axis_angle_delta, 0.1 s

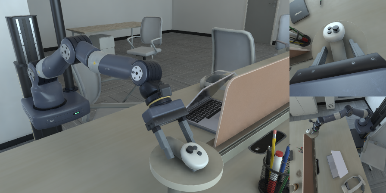R 875 109 914, 68 -6 -73, -6 -100 2, 66. Camera 1210 -247 1268, -74 55 -39, 61 79 -4

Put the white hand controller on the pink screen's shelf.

position: 0.0 0.0 0.0; rotation: -0.07 0.99 -0.10 0.2; gripper: 7.2
